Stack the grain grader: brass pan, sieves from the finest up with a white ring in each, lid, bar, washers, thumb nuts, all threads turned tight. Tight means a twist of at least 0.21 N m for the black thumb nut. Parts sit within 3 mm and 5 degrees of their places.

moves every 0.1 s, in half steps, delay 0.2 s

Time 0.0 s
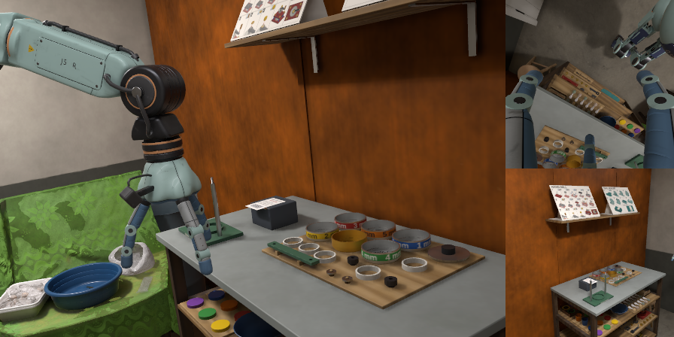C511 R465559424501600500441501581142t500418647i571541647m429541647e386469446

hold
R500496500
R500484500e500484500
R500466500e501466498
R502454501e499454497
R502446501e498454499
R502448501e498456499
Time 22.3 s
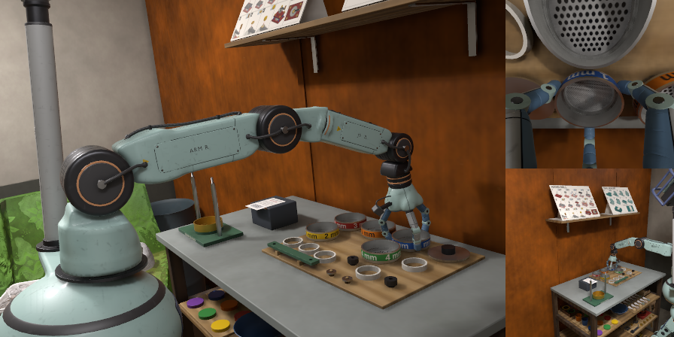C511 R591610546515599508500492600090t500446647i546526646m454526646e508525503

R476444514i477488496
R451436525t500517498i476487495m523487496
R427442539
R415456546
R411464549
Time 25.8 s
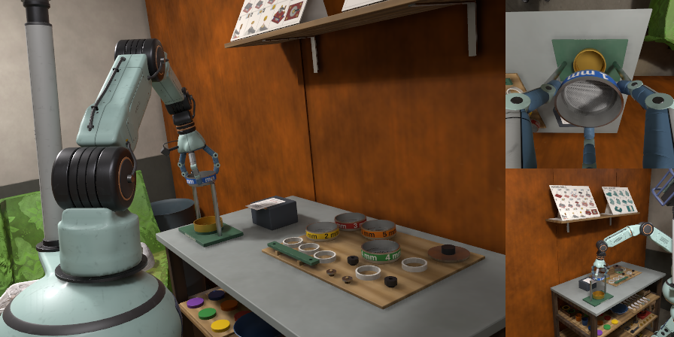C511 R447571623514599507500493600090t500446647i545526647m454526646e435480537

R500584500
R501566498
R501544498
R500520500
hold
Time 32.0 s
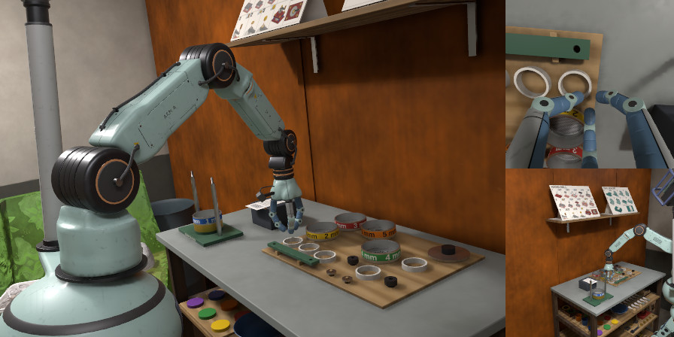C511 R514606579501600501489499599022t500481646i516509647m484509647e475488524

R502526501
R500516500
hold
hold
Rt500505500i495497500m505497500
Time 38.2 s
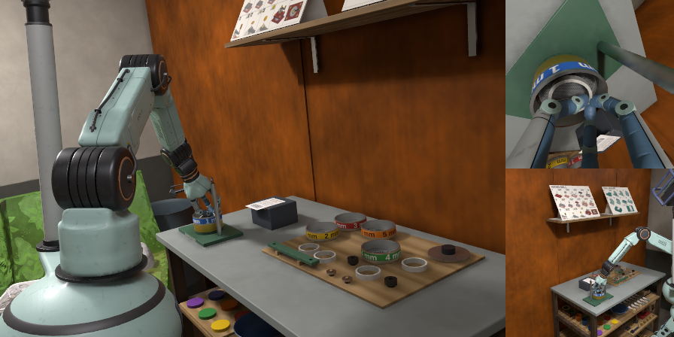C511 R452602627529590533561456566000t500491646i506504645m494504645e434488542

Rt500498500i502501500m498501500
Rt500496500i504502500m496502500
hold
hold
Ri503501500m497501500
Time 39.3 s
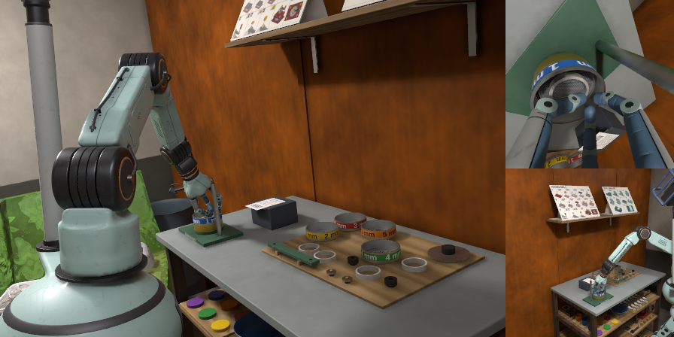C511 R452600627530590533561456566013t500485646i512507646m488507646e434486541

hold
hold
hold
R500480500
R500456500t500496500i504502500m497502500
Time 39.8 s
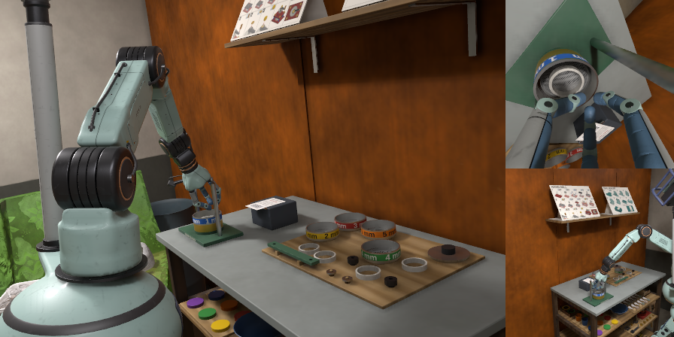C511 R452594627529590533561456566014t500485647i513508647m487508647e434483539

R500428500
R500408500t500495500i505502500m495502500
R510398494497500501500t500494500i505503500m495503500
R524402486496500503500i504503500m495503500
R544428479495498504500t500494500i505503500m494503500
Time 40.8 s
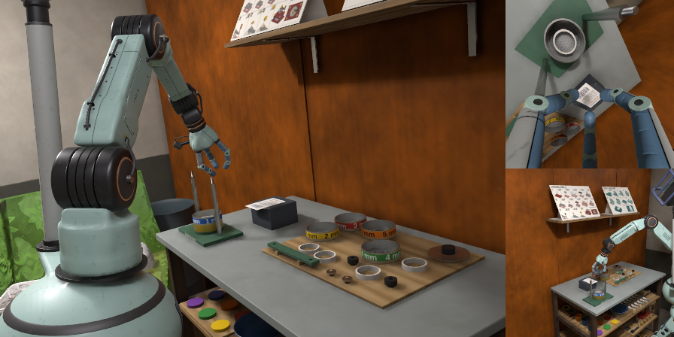C511 R463563621526592530561461569037t500473647i523513647m477513647e439467525

R578514459490494506500t500495500i505503500m495503500
R589522451489494508500t500495500m496503500
R592532451489494508500t500493500i506504500m494503500
R589538451489494508500t500495500
R589544451486494508500t500492500i508504500m492504500
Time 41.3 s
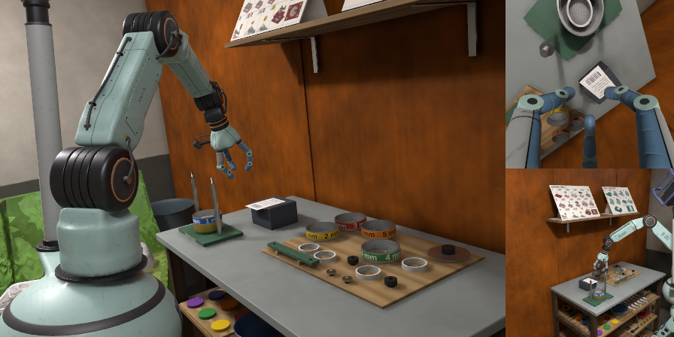C511 R481566612520595523559469574052t500466647i529517647m471517647e448467522

R588544453489494508500t500496500i504502500m496503500
R589546451489494508500t500491500i508504500m492505500
R589542451489494508500t500495500i504503500m496503500
R586542452489494508500t500490500i509505500m491505500
R589544451489494508500t500496500i505503500m496502500
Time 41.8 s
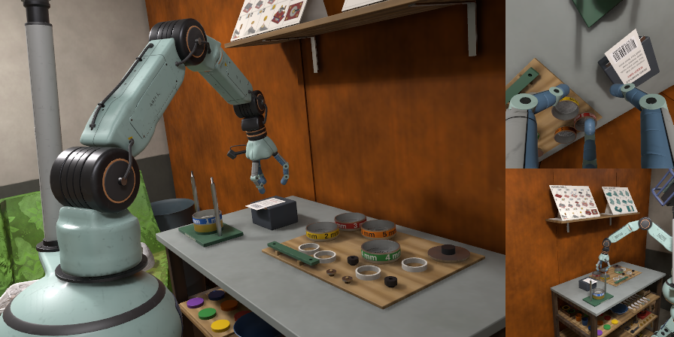C511 R505578598512598514556482581070t500457647i537521647m463522647e463474522

R589544451491494509500t500491500i509505500m491505500
R588546453491494509500t500495500i505503500m495503500
R575552460492494507500t500491500i508505500m492505500
R560556467493496505500i505503500m495503500
R534552480495498504500t500495500i504502500m495502500
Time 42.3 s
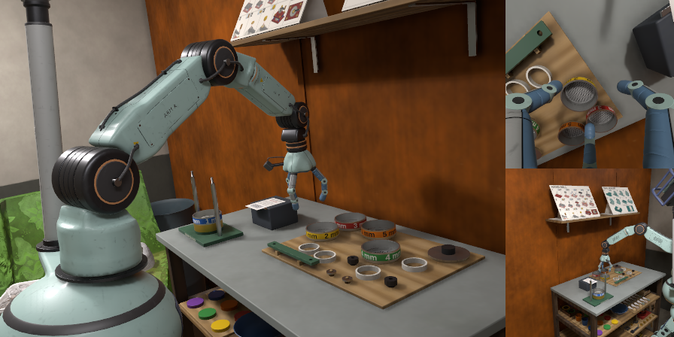C511 R529589585503600505552494585093t500446647i547527647m453527647e478488522

R510540494
R500522500
hold
R500500500
hold
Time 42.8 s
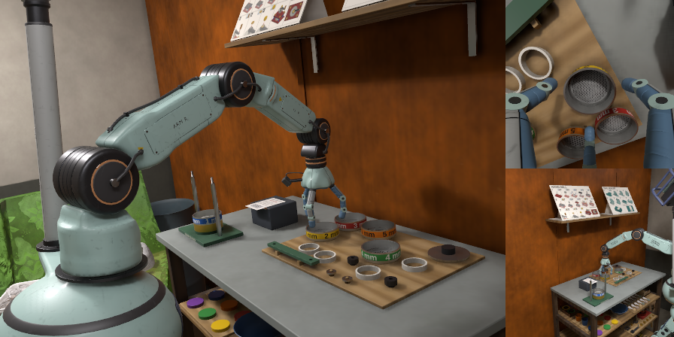C511 R537601581500600501551499586105t500439647i552530647m447530647e485499523

R500504500
R500520500
R500538500499500497500
R502542501
R499536502
R500518500
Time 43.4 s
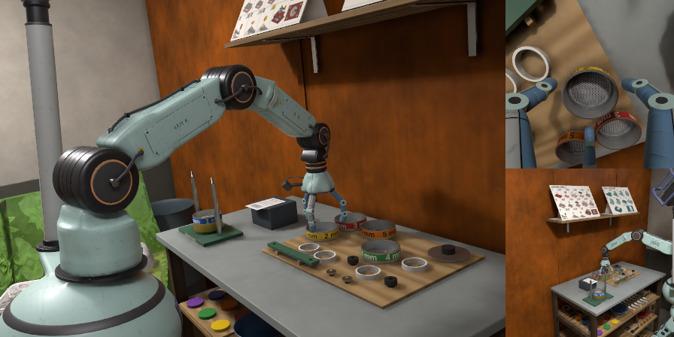C511 R537605581501600501551499586105t500439647i552530647m447530647e486502524

hold
hold
Rt500507500i496498500m505498500
Ri491495500m510495500
Rm509495500
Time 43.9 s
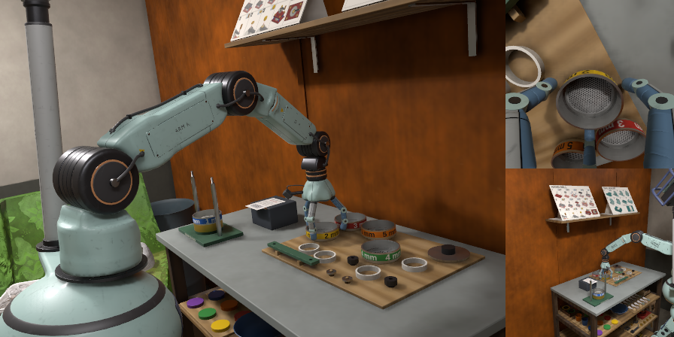C511 R537610581501600501551499586105t500439647i552530647m447530647e486504524

Rt500501500i496498500m504498500
Rt500499500i496498500m504498500
Rt500509499i485491498m516491498
R500502500t500519498i474485495m527485495
Rt500523497i470484493m530484493
R500500500
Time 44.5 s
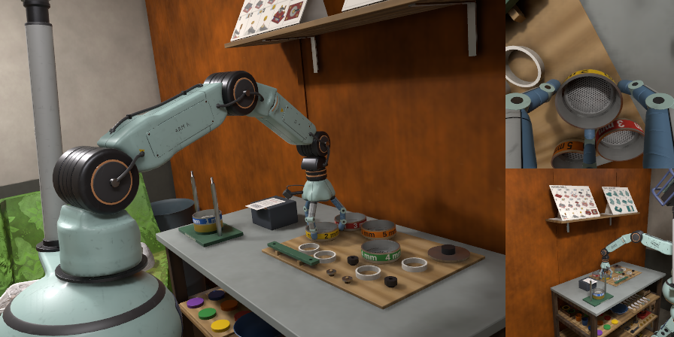C511 R537610581501600501551499586092t500445647i546526647m454526647e486504524

Rt500520497i473485494m527485494
Rt500518498i474486495m525485495
Rt500517498i476486495m524486495
Rt500516499i477487496m523487496
R500496500i478487496m522487496
R500480500
R496460503
R478440511500496500500
R459426520500492500500
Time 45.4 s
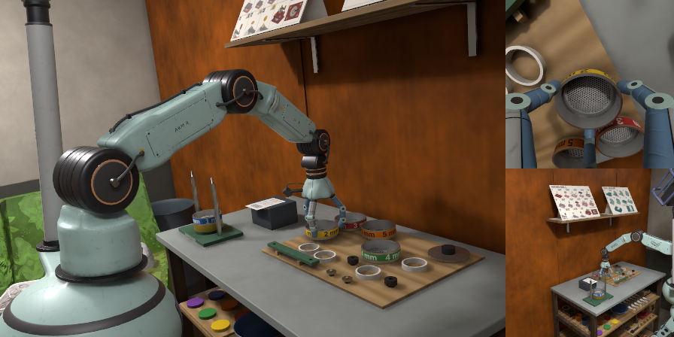C511 R537607581501600501551499586089t500446647i545525647m455525647e486503524

R439430530500490500500
R425438536499488502500
R418442539499484502500
R420444540500484500500
R419442542500486500500
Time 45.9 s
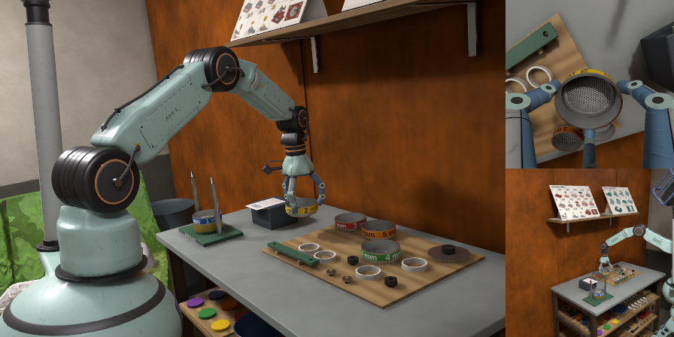C511 R522590588501600501543499590089t500446647i545525647m455525647e477490524

R418442539499486502500
R418442539499486502500
R418444539499486502500
R419444542502484501500
R419444542502484501500
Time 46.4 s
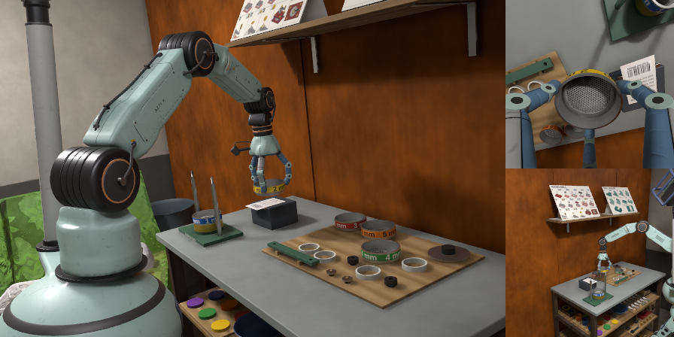C511 R500574598501600501530499595089t500446647i545525647m455525647e464480526

R418444539500486500500
R418448539500486500500
R414456543500484500500
R414468543499486502500m521486496
R423480539499488502500
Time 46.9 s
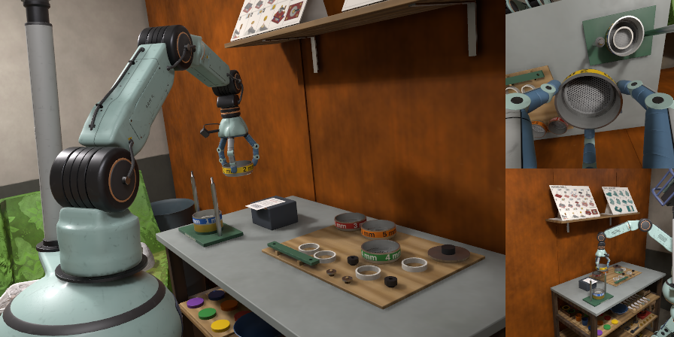C511 R480561608501600501517498598089t500446647i545525647m455525647e453475528

R437488531500490500500
R453496522500492500500
R462502518502494501500
R456512521502492501500
R446526527500492500500
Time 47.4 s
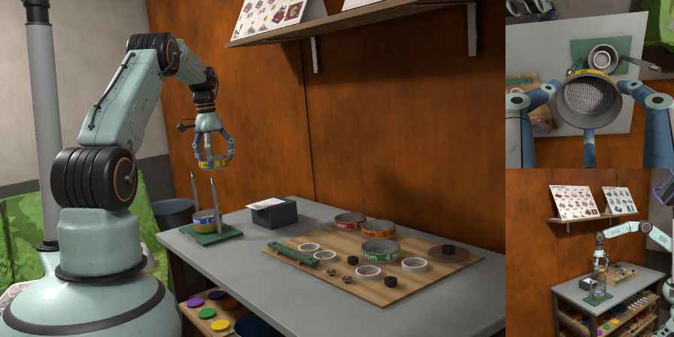C511 R460556617501600501506499600089t500445647i545525647m455525647e444477533

R450550524500492500500
R465570517
R483582506
R496584500i479486496
R501584498
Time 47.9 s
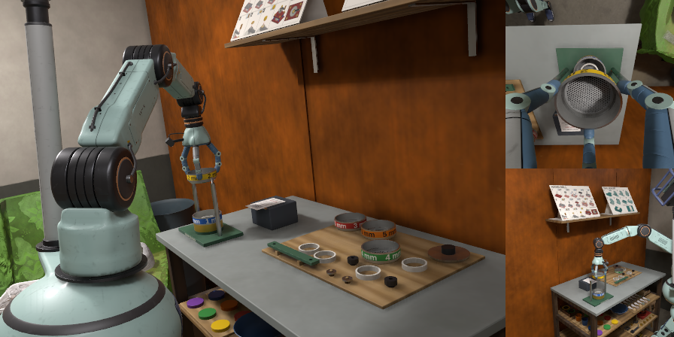C511 R448566623501600501500499600089t500445647i545525647m455525647e439483538

R500580500
R500564500500498500500
R502542501
R501522498
hold
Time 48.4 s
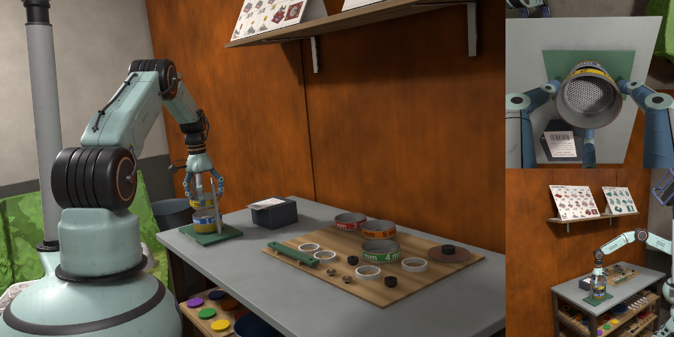C511 R448589623501600501500499600089t500445647i545525647m455525647e439491543

hold
hold
R502510501
R502520501
R500522500502500501500
R499518502
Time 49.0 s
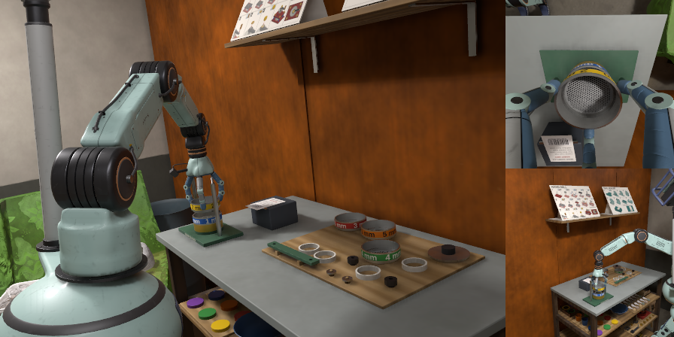C511 R448591623501600501500499600089t500445647i545525647m455525647e440493543

R500514500
R500512500
R500508500
hold
hold
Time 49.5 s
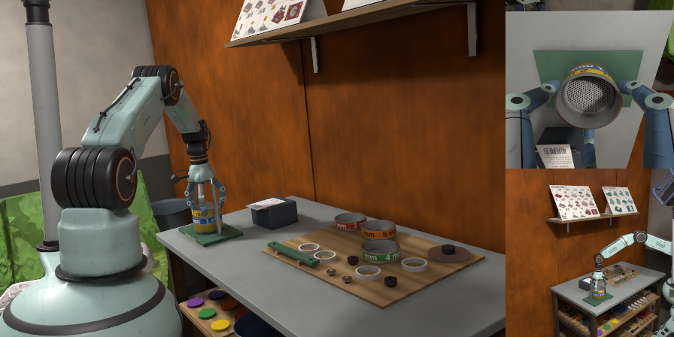C511 R448596623500600502500498600089t500445647i545525647m455525647e440495544

Rt500509500i489493499m511493499
Rt500501500i500500501m500500501
Rt500498500i502501500m498501500
Rt500496500i503502500m497502500
Rt500494500i506504500m494504500
Ri506504500
Rt500499500i504503500
hold
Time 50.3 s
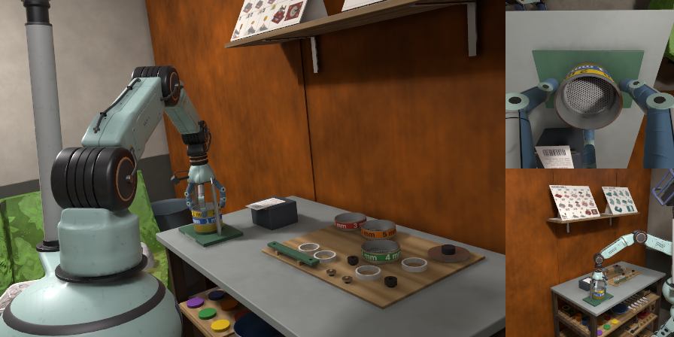C511 R448596623500600502500498600098t500441647i549527647m451527647e440495545

R500488500i500501500m500501500
R500470500
R500442500
R500416500
R500400500t500512500i491495500m509495500
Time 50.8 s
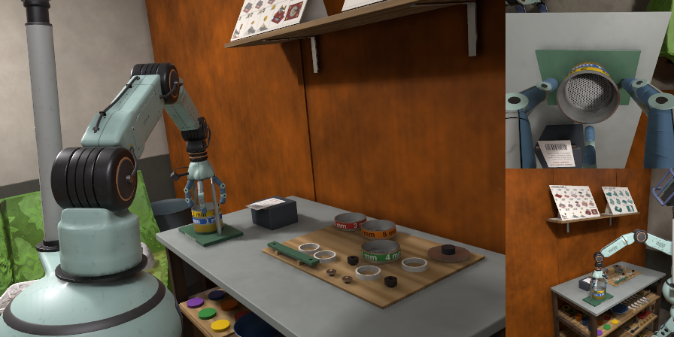C511 R448593623500600502500498600105t500440647i552530647m448530647e440494544

R504394497497502501500
R519402487497506501500i491495500m509495500
R539420471500510500500t500505500i490494500m509495500
R548444463500512500500i490494500m510494500
R545472465500510500500t500505500i490494500m510494500
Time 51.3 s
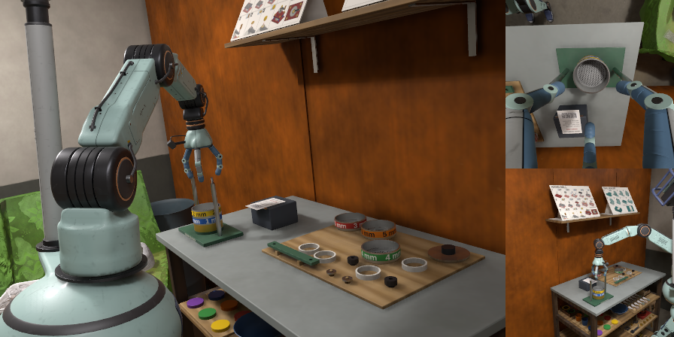C511 R450568622500600501501499600085t500451647i544526647m456526647e440483538

R540492470500510500500t500512500i489494500m511494500
R537500470498510499500t500512499i489494499m511493499
R548506463498512499500t500512499i488493499m512493499
R564514451499516502500t500512500i489493500m512493500
R576524442499520502500t500511500i490494500m510494500
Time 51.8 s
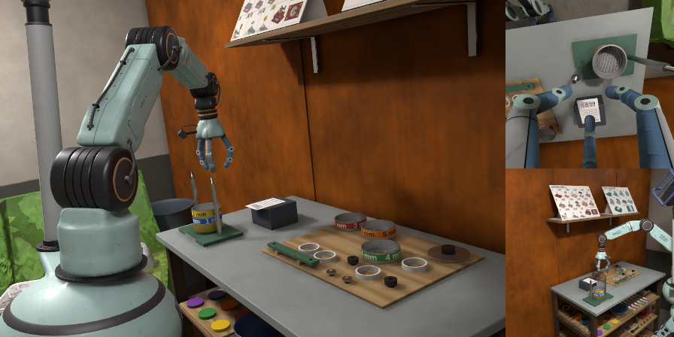C511 R463560612501600502513498599052t500464647i528516647m472516647e445474530

R581534438500522500500t500511500i496497500m505497500
R581542438500522500500t500505500i496498500m504498500
R577546440498520499500t500504500m502499500
R574550441498520499500i496498499m504498499
R577550440500522500500t500507497i490495495m510494495
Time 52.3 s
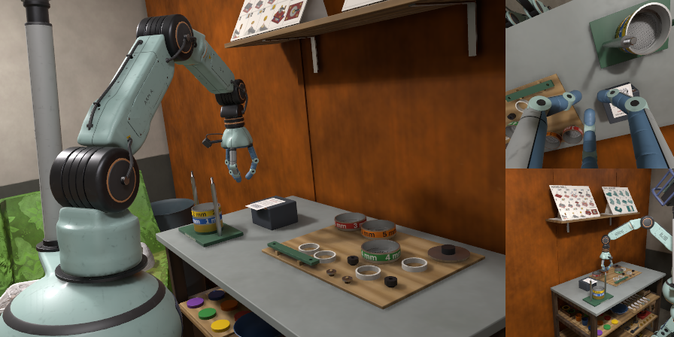C511 R484569596500600502531499595026t500478646i518510647m482510647e454470523

R577550440500522500500t500502499i497498498m503498498
R577550440498522499500t500501501i502501501m498501501
R577550440499522497500
R577550440501522498500
R577550440500522500500
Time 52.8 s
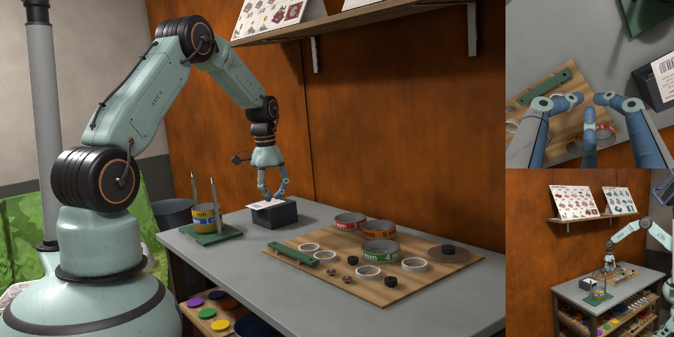C511 R505583580500600501550499587018t500481646i514508645m486508645e466473519

R576550442498520499500
R570554445498520499500
R559558453500516500500
R544558467501512498500
R520548484
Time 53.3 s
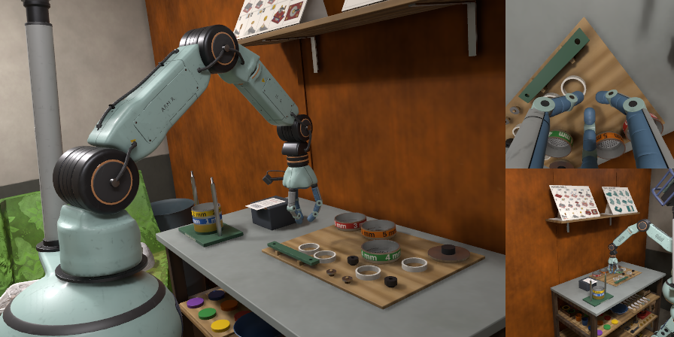C511 R524595566500600500564500576021t500481647i516509647m484509647e478480515

R505532496
hold
hold
hold
hold
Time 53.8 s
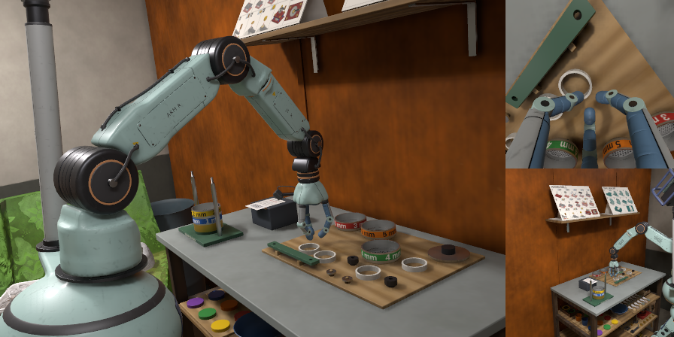C511 R530606562501600501568499573021t500481647i516509647m484509647e484486515

R499516502
R500532500
R500536500500502500500
R500528500
R500514500500500500500
R500504500
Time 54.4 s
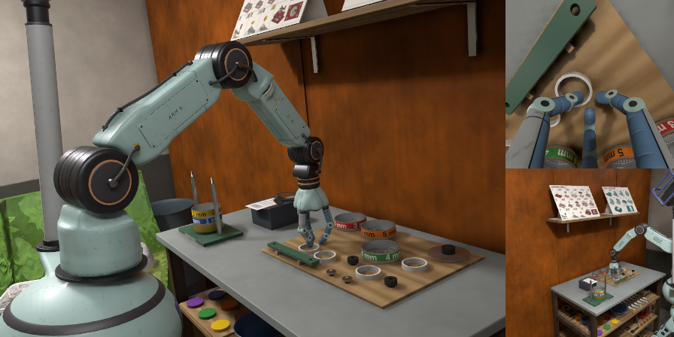C511 R530611562501600501569499573021t500481647i516509647m484509647e485489517

hold
Rt500506500i496497500m505497500
hold
Rt500506500i495497500
Rt500506500i495498500m505497500
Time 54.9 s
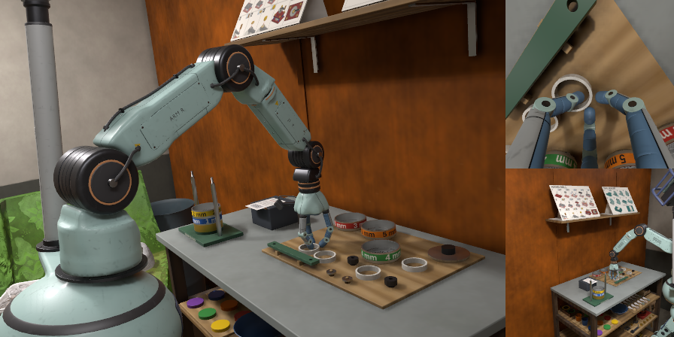C511 R530613562501600501569499573020t500482647i516509647m485509647e485491517

Rt500506500i495498500m505497500
Rt500506500i495497500m505497500
Rt500501499i495497499m501500499
Rt500505497i495497497m506497496
Rt500510494i490493493m512493492
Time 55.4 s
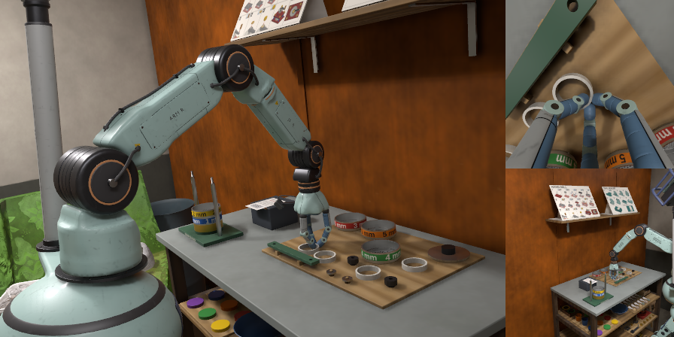C511 R530613562501600501569499573005t500490648i510506648m490506648e485490517

R500500500t500515492i485491489m517489489
Rt500515492m514489491
Rt500513493i489492492m510491493
Rt500510495i491493494m507492495
hold
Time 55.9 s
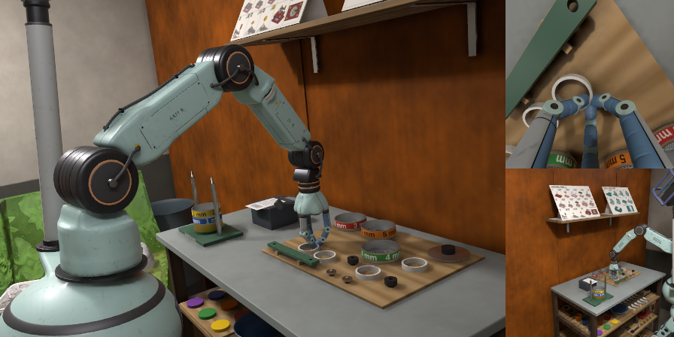C511 R530613562501600501569499573000t500491647i507505646m495505646e485491517

Ri491493494m506491495
R500496500t500511494
R500480500
R495460504
R480440519504500497500
R461432533505500496500
